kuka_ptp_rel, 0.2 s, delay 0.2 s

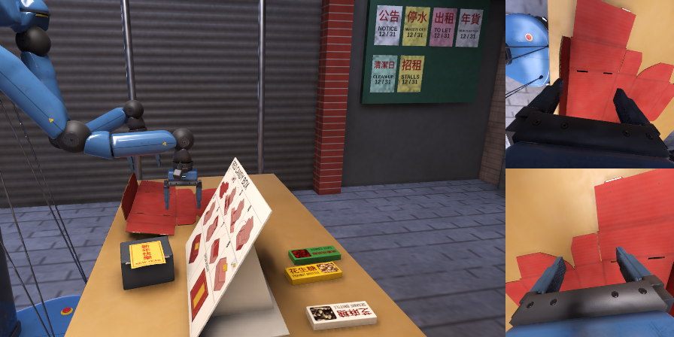R joints -6 30 62 0 -94 -84, 601 -161 62, -4 0 -100, -100 0 4, 94. L joints -16 4 113 -2 -109 -75, 460 117 135, 14 0 -99, 99 0 14, 94. Torso joints 721. Base. Camera 607 -1351 502, 19 95 -26, 98 -19 1

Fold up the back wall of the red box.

R: PTP_REL {A1 -0.03, A2 0.12, A3 -0.23, A4 0.01, A5 0.11, A6 0.03}
L: PTP_REL {A1 2.72, A2 7.40, A3 -14.37, A4 0.77, A5 3.73, A6 -2.43}
